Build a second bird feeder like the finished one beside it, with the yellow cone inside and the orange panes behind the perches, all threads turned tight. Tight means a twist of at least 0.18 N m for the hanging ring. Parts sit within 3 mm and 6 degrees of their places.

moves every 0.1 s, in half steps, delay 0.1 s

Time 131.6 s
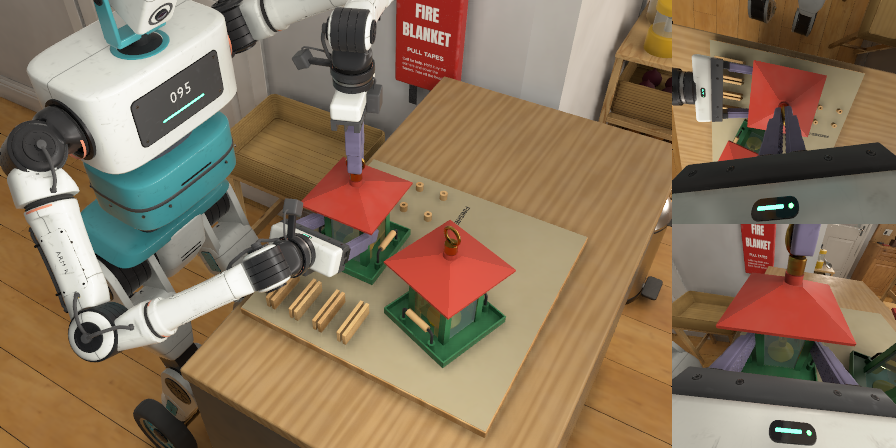C546 R495734480548544576585500447089e393731420 L498704484500600500541500591005e510652557

L500500500500608500500
L500500500500604500500e504512496
L500500500500592500500
L500500500500576500500
L500500500500546500500
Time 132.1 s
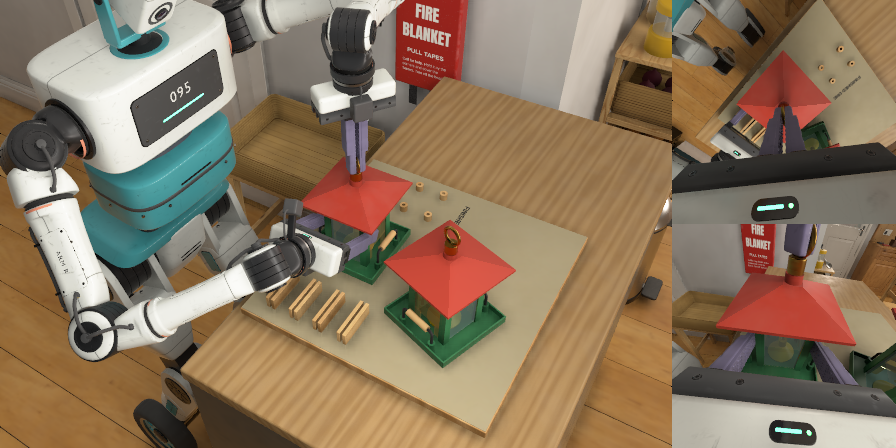C546 R495734480548544576585500447089e393731420 L498704484500600500598500522005e511656556

hold
hold
hold
L500500500500500500540
hold
hold
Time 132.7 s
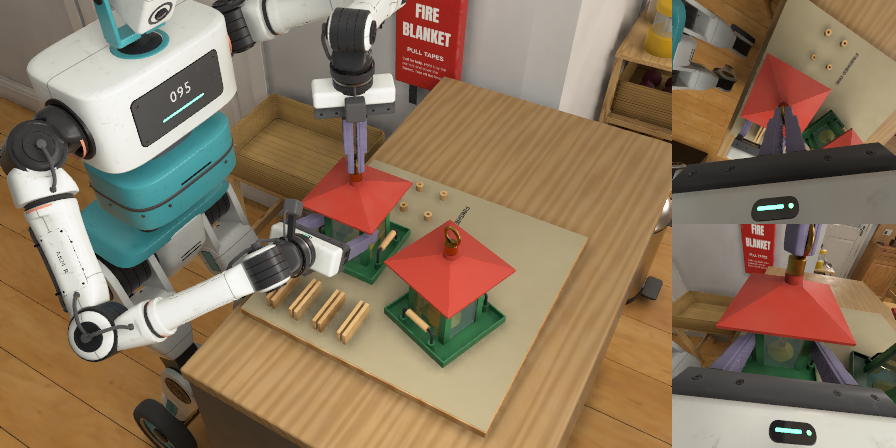C546 R495734480548544576585500447089e393731420 L498704484500600500600500508011e511656555

hold
hold
hold
L500500500500482500500
L500500500500452500500
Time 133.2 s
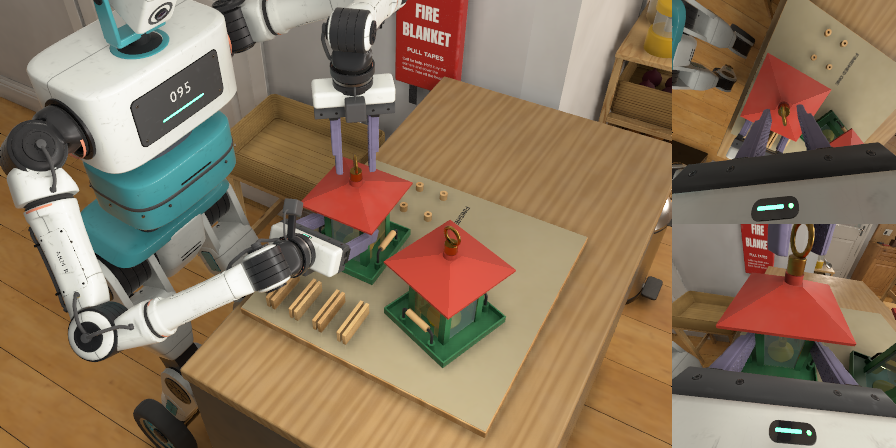C546 R495734480548544576585500447089e393731420 L498704484500600500599500513045e511656555

L500500500500426500500e497488506
L500500500500406500500
L500498500500396500500
L500500500500394500500e495482507
L500500500500394500500
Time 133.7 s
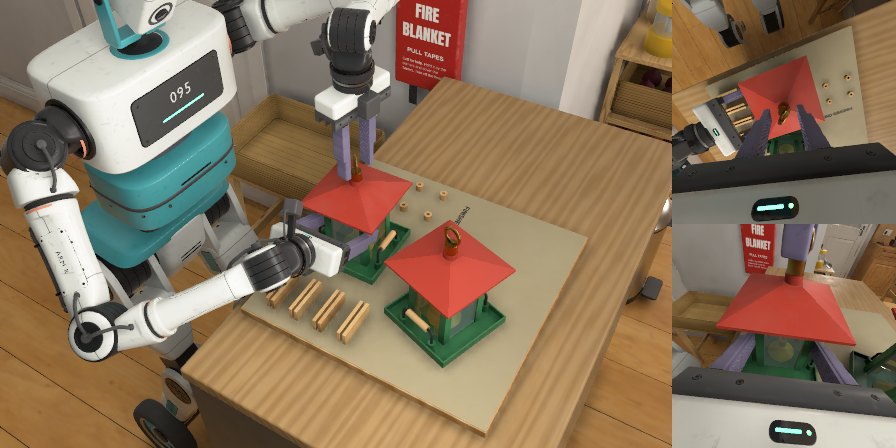C546 R495734480548544576585500447089e393731420 L498704484500600500554500584045e510652557

L500500500500392500500
L500500500500392500500e493480507
L500500500500394500500
L500498500500394500500
L500500498498392500500e491478507
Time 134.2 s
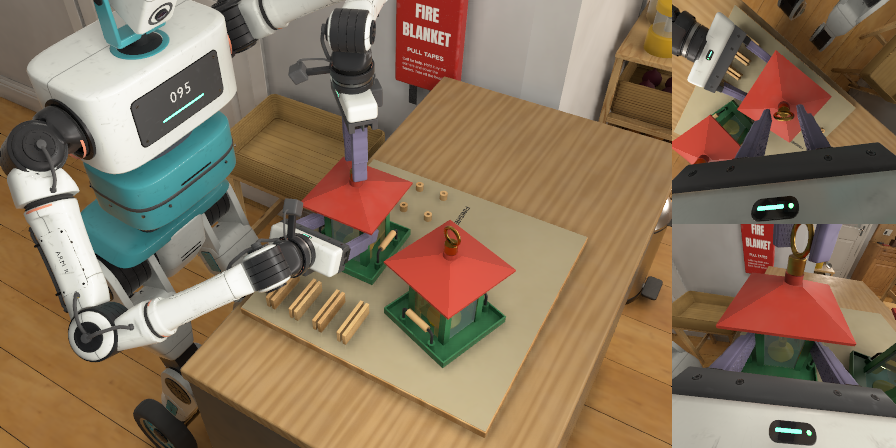C546 R495734480548544576585500447089e393731420 L498704485500600500467500594045e509648558

L500500500498392500500
L498500500500394500500
L500500500500394500500
L500500500500392500500e488476505
L500500502500392500500
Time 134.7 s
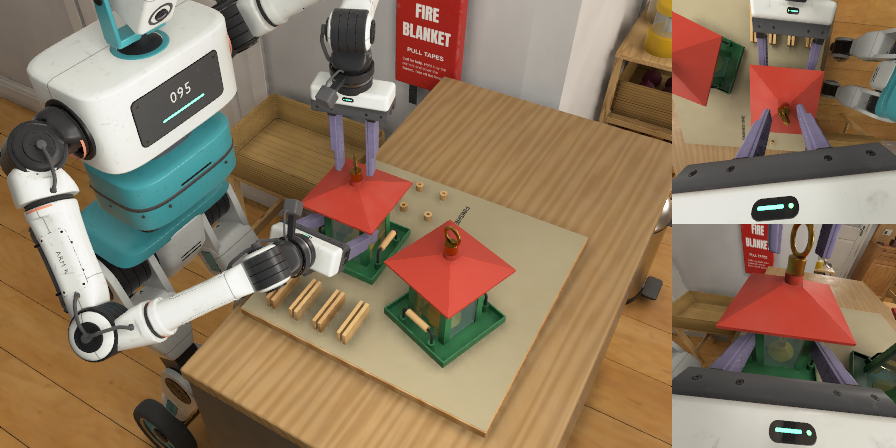C546 R495734480548544576585500447089e393731420 L498704485500600500401500512045e506642559

L500500500500394500500
L500500500500394500500
L500500498500392500500e482474502
L500498500500392500500
L500498500500394500500
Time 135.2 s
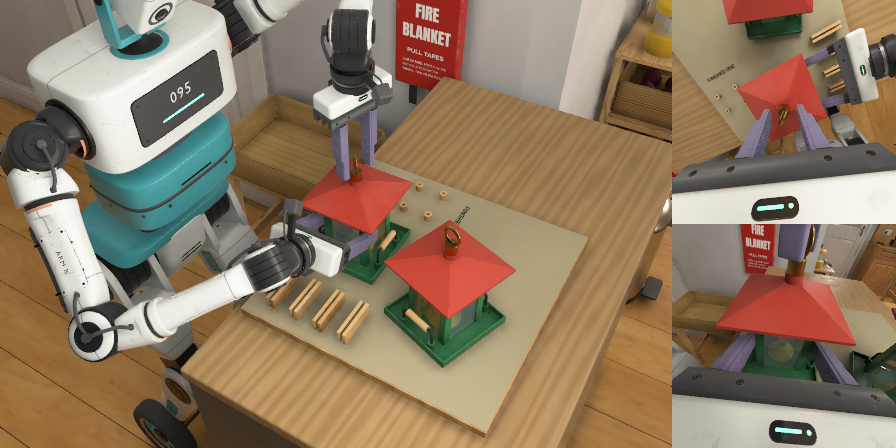C546 R495734480548544576585500447089e393731420 L498704484500600500430500429045e503637559

L500500500500394500500
L500500500500392500500e478472500
L500500500500392500500
L500500500500394500500
L500500500500394500500
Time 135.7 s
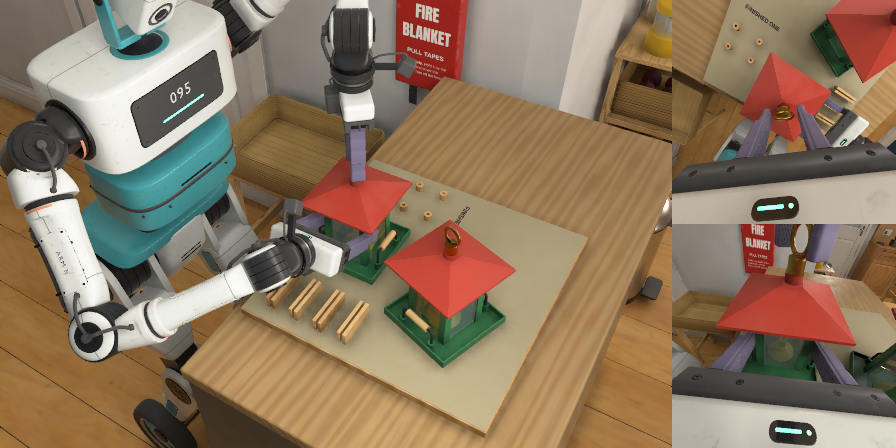C546 R495734480548544576585500447089e393731420 L498704484499600500524500403045e497630559

L500500500500394500500
L500500500500400500500e471470493
L500500500502414500500
L500498500500440500500
L500500500500472500500
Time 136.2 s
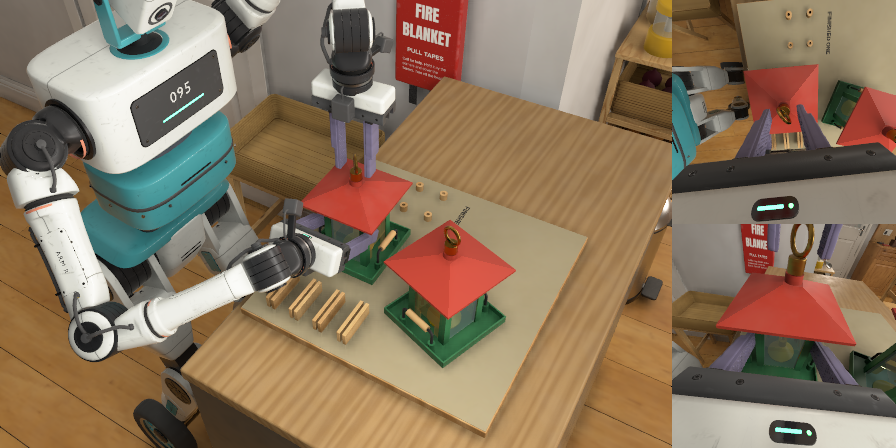C546 R495734480548544576585500447089e393731420 L498703484500600500592500461045e490622558

hold
hold
L500500500500500500460
L500500500500500500460
L500500500500500500460
L500500500500502500464
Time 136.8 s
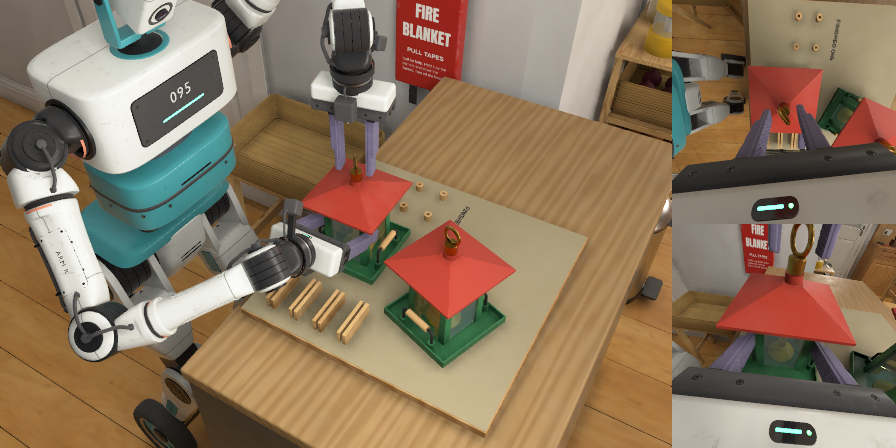C546 R495734480548544576585500447089e393731420 L498704484500600500593500464025e489622558

hold
hold
hold
hold
L500500500500516500500
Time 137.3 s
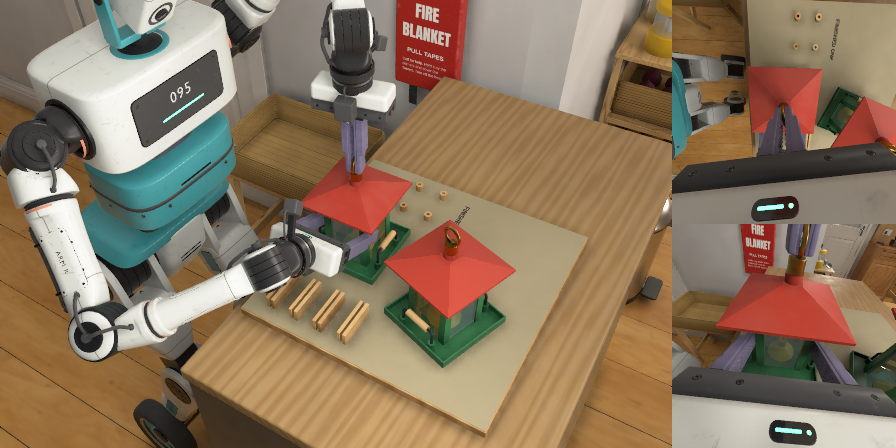C546 R495734480548544576585500447089e393731420 L498704484500600500593500463005e489622558

L500500500500544500500
L500500500500572500500
L500500500500592500500
L500500500500602500500
L500500500500604500500
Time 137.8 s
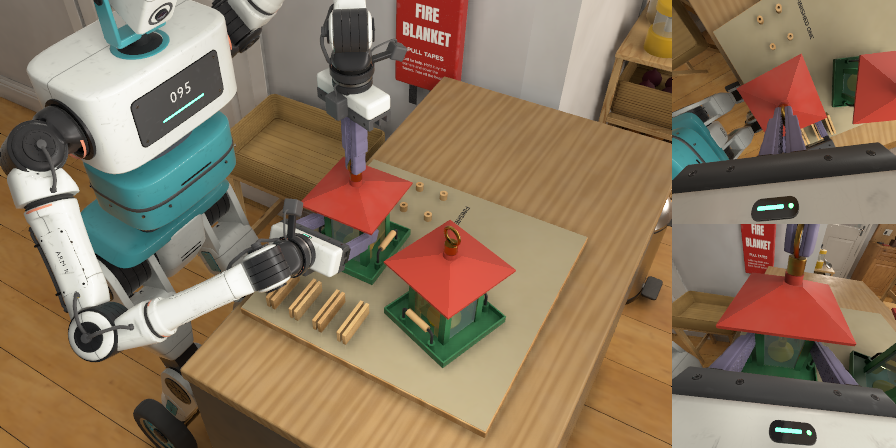C546 R495734480548544576585500447089e393731420 L498704484500600500548500412005e495627559

L500500500500604500500e521524504
L500500500500604500500
L500500500500606500500
L500500500500606500500
L500500500500604500500e516522500
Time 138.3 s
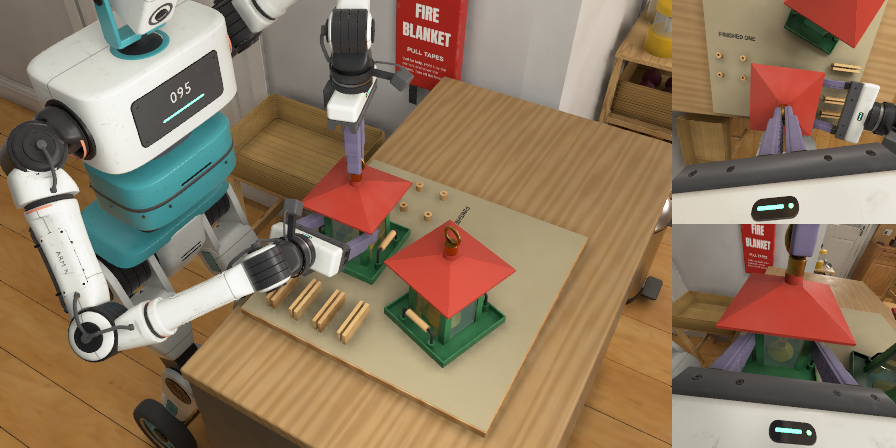C546 R495734480548544576585500447089e393731420 L498704485500600500453500412005e501635559

L500500500500604500500
L500500500500604500500
L500500500500606500500
L500500500500606500500e512518497
L500500500500604500500
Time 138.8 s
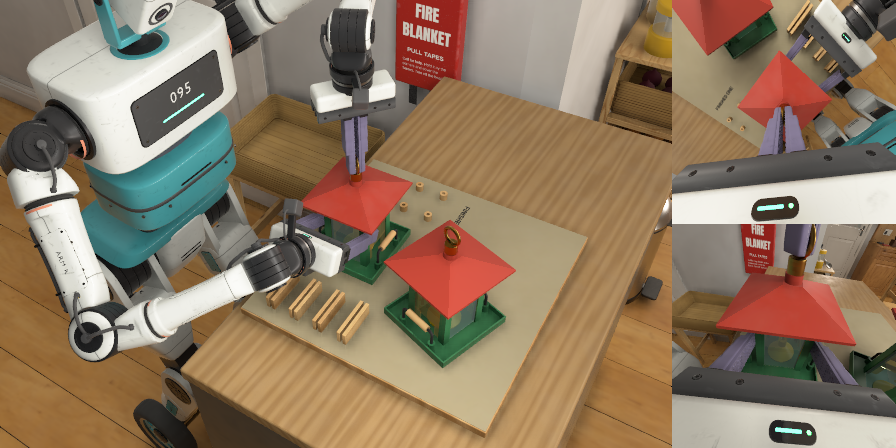C546 R495734480548544576585500447089e393731420 L498704485500600500400500491005e505641559

L500500500500598500500
L500500500500586500500
L500500500500560500500
L500500500500528500500
hold
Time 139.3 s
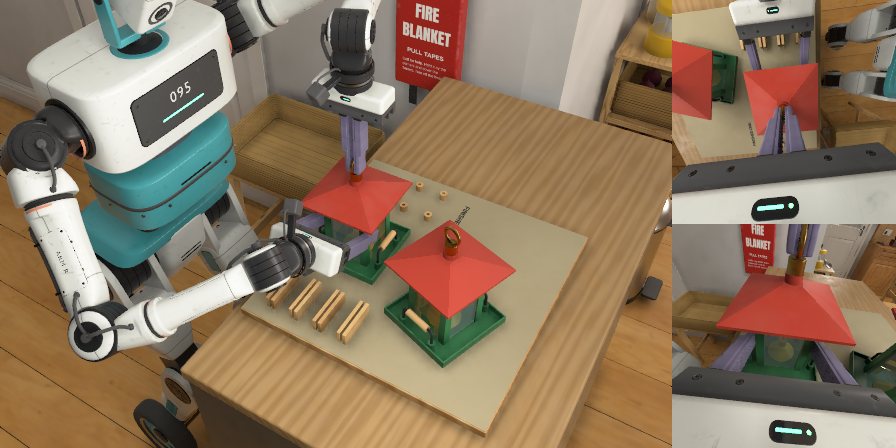C546 R495734480548544576585500447089e393731420 L498704485500600500414500552005e507645559

hold
R500500500500498500519 L500500500500502500540
hold
hold
hold
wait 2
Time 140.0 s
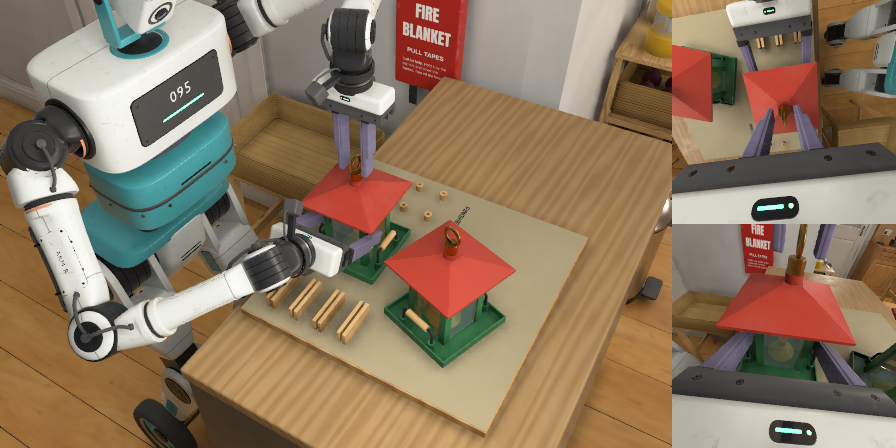C546 R495734480548544576585500447108e393731420 L498704485500600500415500553045e507645559

R498500500500500500500
R496498496 L500494500
R493494489 L500484500
R488488477 L500468502
R483482468 L499456506e488478503
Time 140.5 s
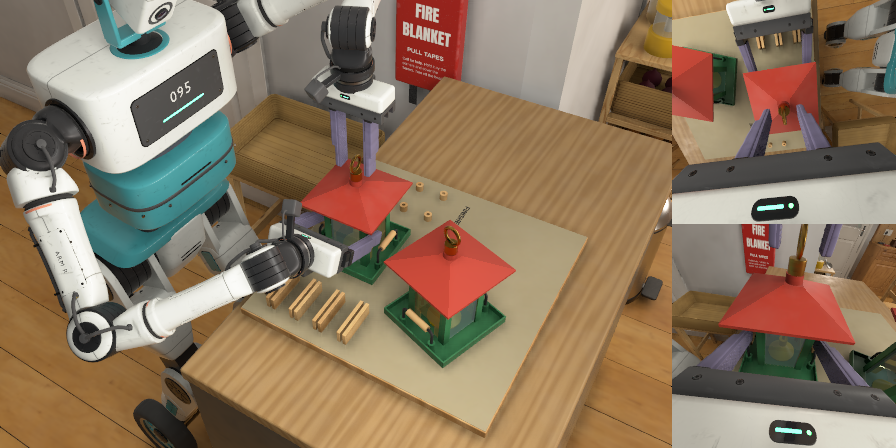C546 R494733479547544576585500447108e392730419 L498701485500600500415500553045e507644559

R476476462 L498450520e488476517
R471472457 L498450538
R471466453 L496456559
R471462451 L495464571
R469456449 L495472567
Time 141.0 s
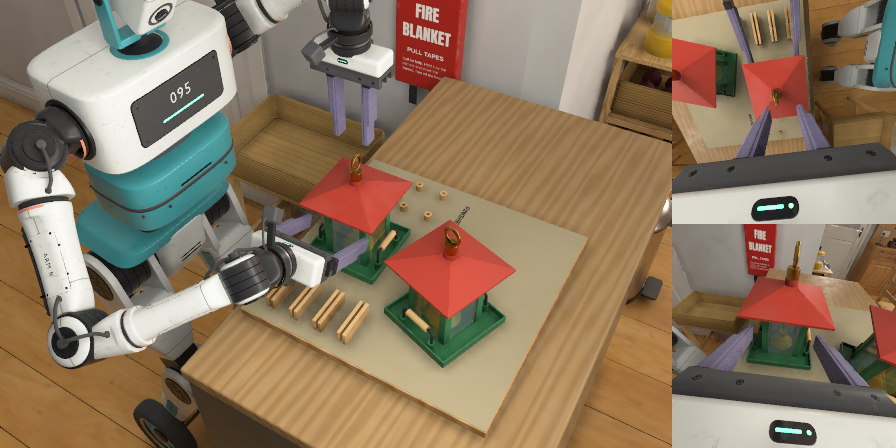C546 R488727468548544576585500447108e387727414 L497690493500600499415500553045e505640566

R469454451 L497480553
R473460456 L497488528
R480468466
R490482481
R497494494
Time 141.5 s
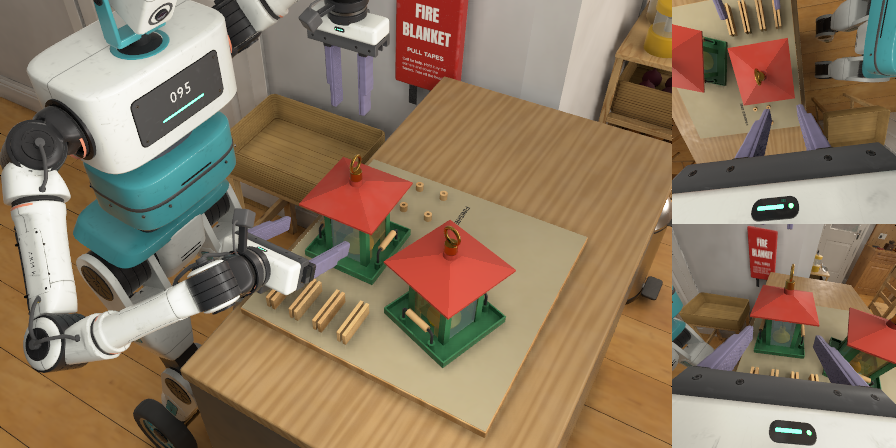C546 R480715456548544576585500447108e382722408 L496685504500600499415500553045e505640576

hold
hold
hold
hold
hold
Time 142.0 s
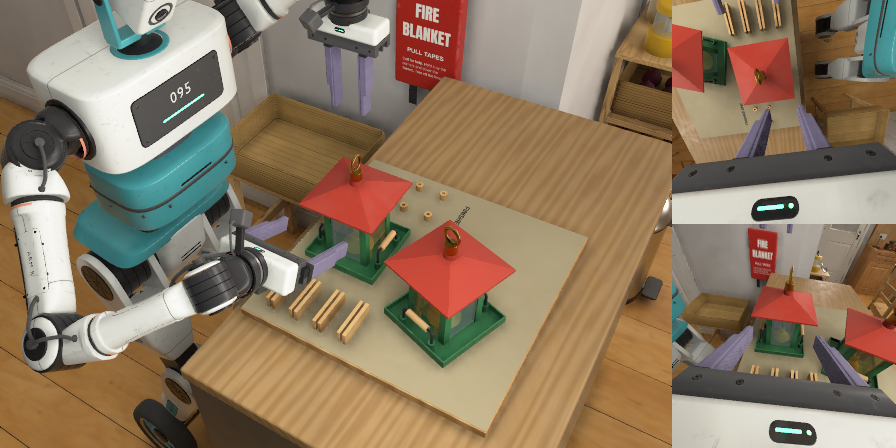C546 R480715455547544576585500447108e382721408 L496685504500600500415500553045e505640575

hold
hold
hold
hold
hold
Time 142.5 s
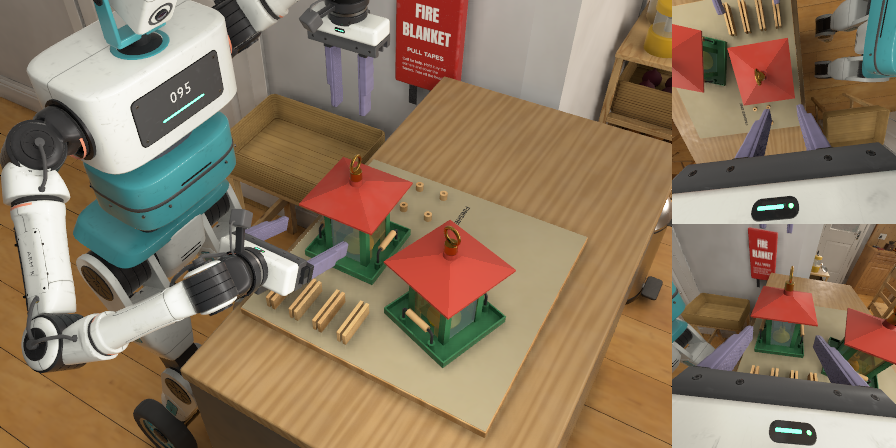C546 R480715455547544576585500447108e382721408 L497685504500600500415500553045e505640575

done
